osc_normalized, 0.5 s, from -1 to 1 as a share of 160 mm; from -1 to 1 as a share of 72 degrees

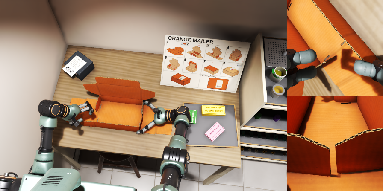R 553 -109 24, 2 91 -40, 100 -1 3, 126, tips 0 -86 138, 12 83 140, -12 82 141. L 487 144 127, 24 -45 -86, -59 64 -49, 44, tips 0 31 129, 12 -30 130, -12 -30 130. Base. Camera 41 -193 1398, 42 5 -91, 12 -99 0

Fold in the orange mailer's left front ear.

[0.004, -0.025, -0.001, 0.000, 0.000, 0.000, -1.00, 0.000, 0.000, 0.000, 0.000, 0.000, 0.000, 0.000, 0.000, 0.000, -0.001, 0.002, 0.000, 0.000, 0.000, 0.000, 0.28, 0.000, 0.000, 0.000, 0.000, 0.000, 0.000, 0.000, 0.000, 0.000, 0.000, 0.000, 0.000]
